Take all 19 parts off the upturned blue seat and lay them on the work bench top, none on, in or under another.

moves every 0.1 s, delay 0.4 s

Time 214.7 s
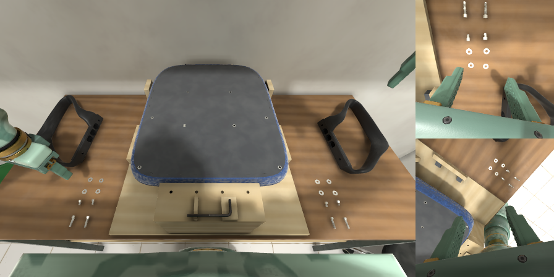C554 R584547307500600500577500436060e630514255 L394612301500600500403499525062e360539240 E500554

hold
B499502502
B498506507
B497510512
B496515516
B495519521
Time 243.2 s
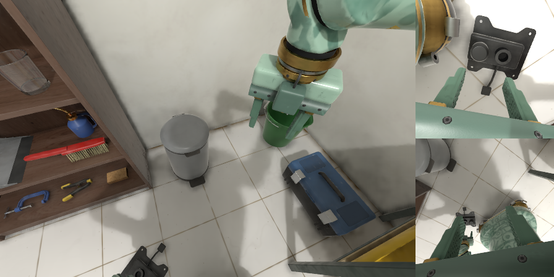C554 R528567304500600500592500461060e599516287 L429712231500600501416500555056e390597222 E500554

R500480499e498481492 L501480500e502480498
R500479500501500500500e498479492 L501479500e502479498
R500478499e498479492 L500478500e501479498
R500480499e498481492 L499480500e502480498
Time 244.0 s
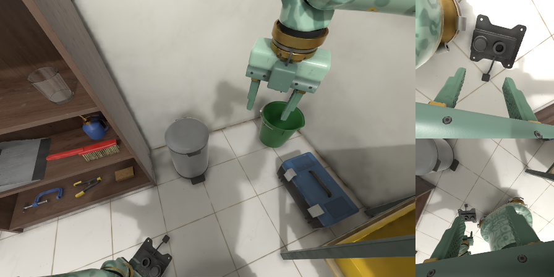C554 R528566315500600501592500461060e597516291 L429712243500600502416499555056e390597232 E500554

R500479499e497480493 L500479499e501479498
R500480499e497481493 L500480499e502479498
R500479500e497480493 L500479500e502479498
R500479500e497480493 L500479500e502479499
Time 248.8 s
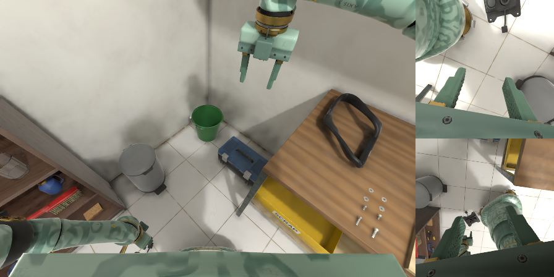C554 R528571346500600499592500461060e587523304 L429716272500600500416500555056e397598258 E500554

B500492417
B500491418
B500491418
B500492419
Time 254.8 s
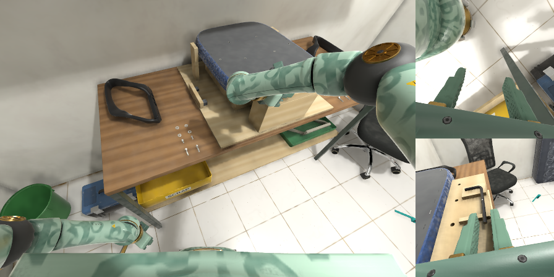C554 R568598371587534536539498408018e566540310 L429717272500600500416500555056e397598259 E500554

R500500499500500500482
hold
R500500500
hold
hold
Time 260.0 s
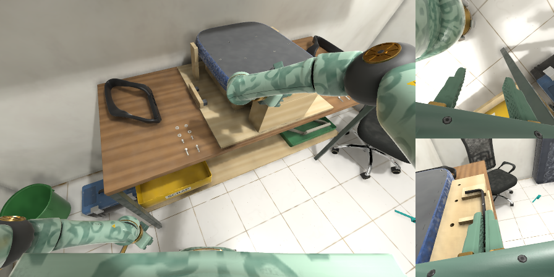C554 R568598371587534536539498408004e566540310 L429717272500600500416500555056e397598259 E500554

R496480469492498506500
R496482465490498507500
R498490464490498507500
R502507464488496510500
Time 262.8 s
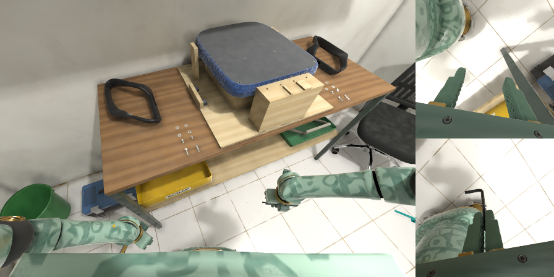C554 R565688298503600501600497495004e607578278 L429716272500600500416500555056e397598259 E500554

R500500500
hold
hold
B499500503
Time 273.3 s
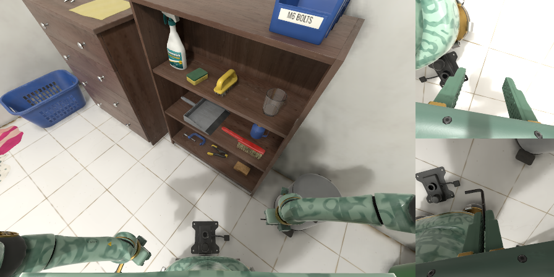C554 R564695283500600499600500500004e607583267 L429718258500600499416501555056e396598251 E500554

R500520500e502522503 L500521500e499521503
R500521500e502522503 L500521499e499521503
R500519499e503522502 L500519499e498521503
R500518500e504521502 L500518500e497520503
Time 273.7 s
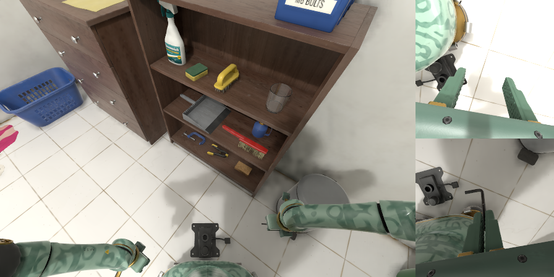C554 R564695278500600499600500500004e609584264 L429717254500600499416501555056e395598248 E500554

R500520499e503522502 L500520500e498521503
R500520500e503522503 L500520500e498521503
R500520500e503522503 L500520500e498521504
R500520500e502522503 L500520500e498521504
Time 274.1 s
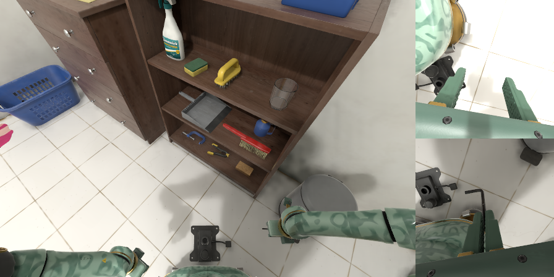C554 R564694273500600499600500500004e610584260 L429717249500600499416501555056e394598244 E500554

R500519499e503522502 L500519500e497521503
R500520499e503523502 L500520500e498521503
R500520500e502522502 L500520500e499521503
R500519500e502522502 L500519500e499520503
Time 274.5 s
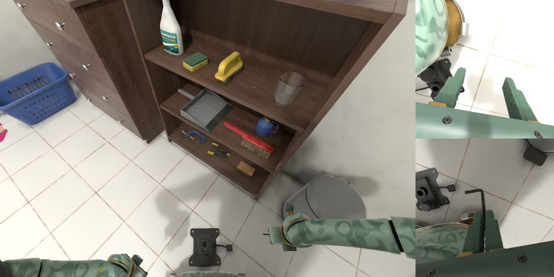C554 R564694268500600499600500500004e611584256 L429717243500600499416501555056e394598240 E500554

R500518500e503521502 L500518500e498519503
R500518500e503521502 L500518500e498520503
R500519500e502521502 L500519500e498520503
R500519500e502521502 L500519500e499520503
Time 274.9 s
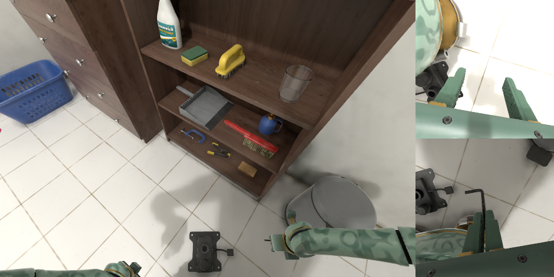C554 R564693263500600499600500499004e612584251 L429716238500600499416501555056e393597236 E500554

R500518501e502521502 L499519501e499520503
R500517501e503521501 L500518501e498520503
R500516500e504520501 L500516501e496519502
R500513500e505517501 L500513501e495516502
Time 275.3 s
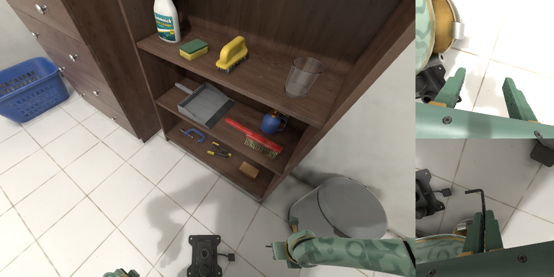C554 R564692257500600499600500499004e614584247 L429715232500600499416501555056e392597232 E500554

R500508501501500500500e503512500 L500509500e497511502
R500505501e501507499 L500505501501500500500e499506501
Re500503498 L500502501
hold
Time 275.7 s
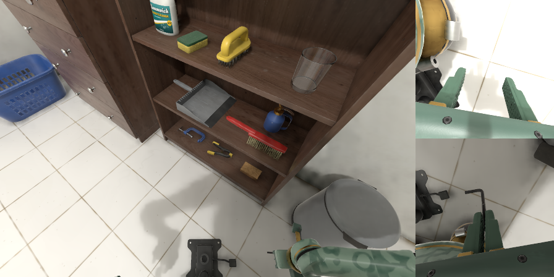C554 R564690252500600499600500499004e615584242 L429713227500600499416501555056e391596228 E500554

L500500500
hold
hold
E500503
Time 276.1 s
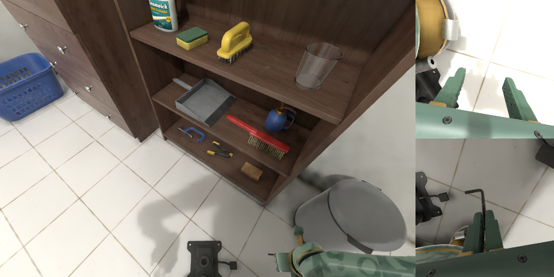C554 R564689251500600500600500499004e616584240 L429712226500600500416500555056e390596227 E500554

E500519
E500541
E500557
E500552
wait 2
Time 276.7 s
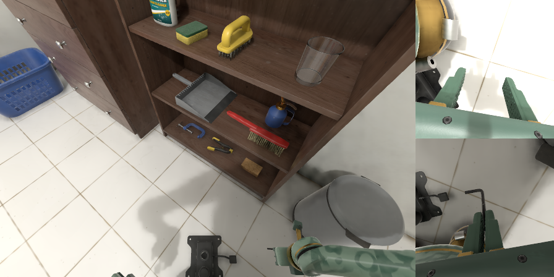C557 R564688251500600500600500499004e616584240 L429711227500600500416500555056e390595228 E500557

hold
hold
hold
hold
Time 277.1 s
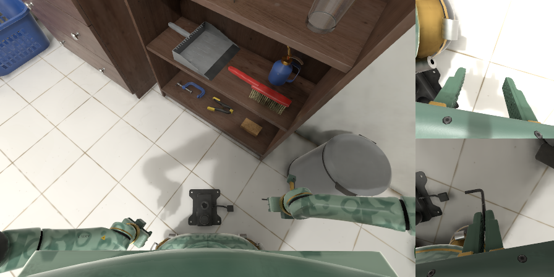C568 R564685255500600500600500499004e616581244 L429708230500600500416500555056e390592231 E500568

hold
R498504499 L501500501500495500500
R495509497 L502499503500488499500
R491517495500499501500 L504499506500478497500
R489524494500499502500 L506498509500470496500
R486528492500500503500 L507498511500465496500
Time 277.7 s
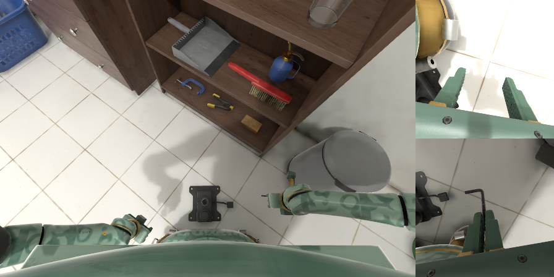C569 R564686255500600500600500499004e616581244 L429708230500600500416500554056e390592231 E500569

R485530491501500503500 L507498511499463496503
R485530492501500503500 L508498511498463495500
R485530492 L508497511498463495500
R486528493500500502500 L507497511497464495500
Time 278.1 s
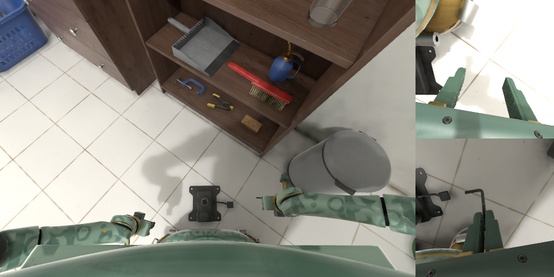C569 R559694253498600499600502500004e611586244 L432708234505600501402504519056e390592229 E500569

R488526494500500502500 L507498511497464494500
R491522495 L507498511496464494500
R492519496 L507498511495463495500
R494518497 L508498512495463495500
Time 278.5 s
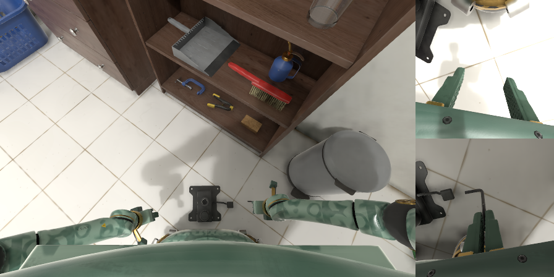C569 R552708249494600500600506500004e601594242 L435707238511599502408511462059e390593224 E500569

R495517498 L507498511494464494500
R495516498 L507497510494466494500
R495514498 L507497510494469495500
R497510498 L505498507495477496500
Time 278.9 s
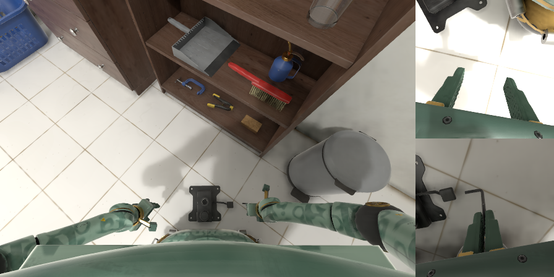C569 R548718247492600500600508500004e590600241 L438706244517598503444513418059e392593220 E500569

R498506499 L503499505497485497500
hold
R500500500 L500500500500499500500
R500500500 L500500499500500500500
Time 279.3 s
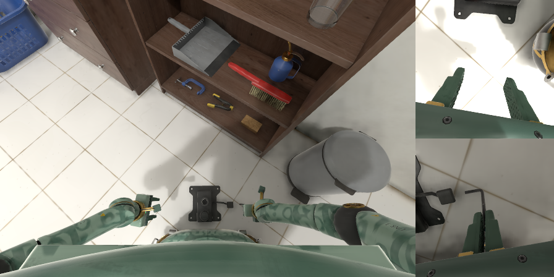C569 R546725246492600500600508500004e581604240 L441705248523597505492507401059e394595217 E500569

hold
hold
R499502499
R497505499
R495509498500500501500
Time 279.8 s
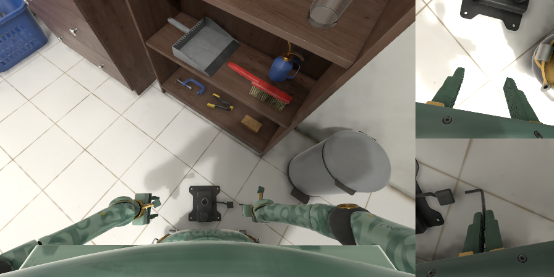C569 R546727246493600500600507500004e578605240 L442705249525597505501505400059e395595216 E500569

R493511498
R492508500
R490504500
R488502500501500500500
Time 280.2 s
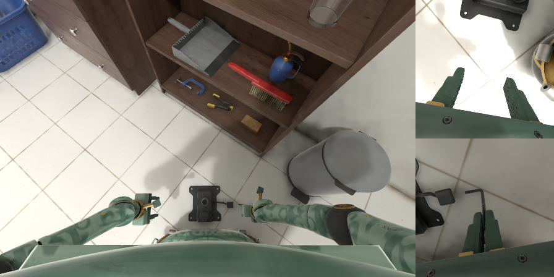C569 R545728246492600500600508500004e575606240 L442705249525597505501505400059e395595216 E500569

R487500500
R487500500
R487500500
R488499500
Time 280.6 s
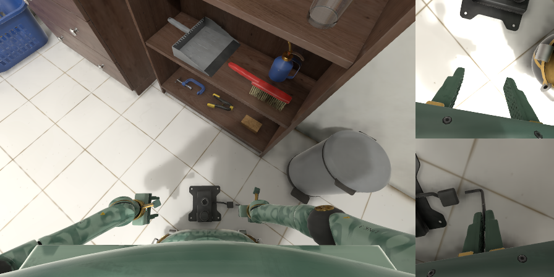C569 R541732245491600500600509500004e566607239 L442705249525597505501505400059e395595216 E500569

R488499500
R490500500
R492499499
R497497499
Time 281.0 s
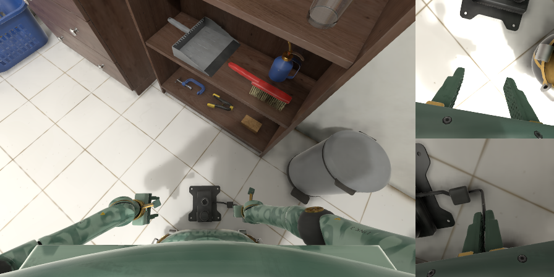C569 R536732245492600500600508500004e560608238 L442705249525597505501505400059e395595216 E500569

R499495500
R499494500
R498492500
R497490501
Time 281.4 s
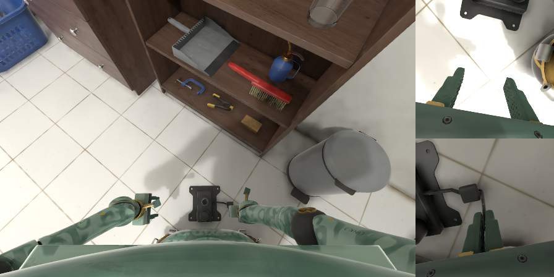C569 R531732245492600500600508500004e557608238 L442705249525597505501505400059e395595216 E500569

R497489501
R497489500
R498490500
R498491500
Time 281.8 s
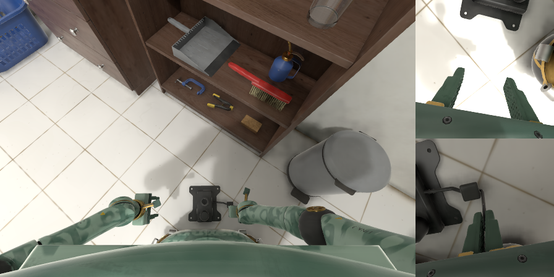C569 R531729245493600500600507500004e563608239 L442705249525597505501505400059e395595216 E500569

R498493500
R499494500
hold
hold
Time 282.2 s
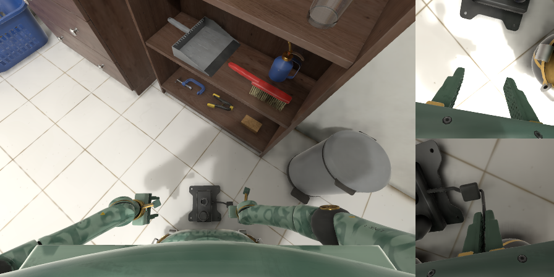C569 R530725245493600500600507500004e569607239 L442705249525597505501505400059e395595216 E500569

hold
hold
hold
R500500501
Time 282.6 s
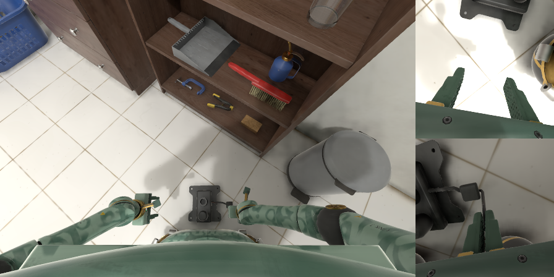C569 R530723245492600500600508500004e572606240 L442705249525597505501505400059e395595216 E500569

hold
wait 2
R499498501
R497498502 B499498500
R495498503 B497496500
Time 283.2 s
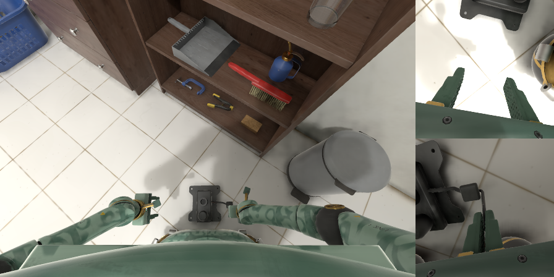C569 R530724245492600500600508500004e571606240 L442705249525597505501505400059e395595216 E500569

R493498504 L500499500 B495494500
R492498506 B494493500
R490498507500499502500 B494492500
R489498507 B493490500
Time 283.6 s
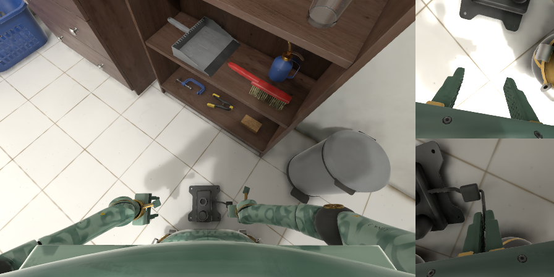C569 R529724246493600500600507500004e571606240 L442705249525597505501505400059e395595216 E500569

R488498508 B492489500
R488499509 B491488500
R487499509 B491488500
R487498509 B491488500
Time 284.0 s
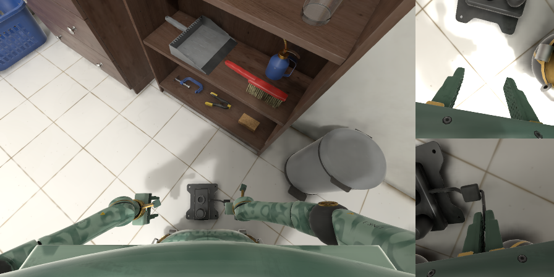C569 R526724248492600500600508501004e567607242 L442705249525597505501505400059e394595216 E500569

R487498509 B491488500
R488498509 B491489500
R489498508 B492490500
R490498507 B493491500
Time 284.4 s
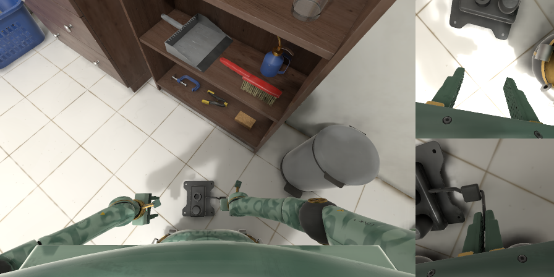C569 R521724252492600500600508501004e562607244 L442705249525597505501505400059e394595216 E500569

R492498506 B494493500
R493498505 B496494500
R495499503 B497496500
R497499502 B498498500
